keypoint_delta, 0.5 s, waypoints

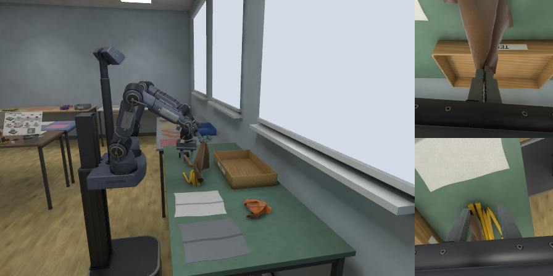R -116 487 1375, 1 99 10, -100 0 7, 42. L -40 419 1583, 51 86 5, -8 -1 100, 2. Base. Camera 688, 0 25 97, 100 0 0

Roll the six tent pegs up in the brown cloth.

R500500500 L483481494510492508512492499 B500500499
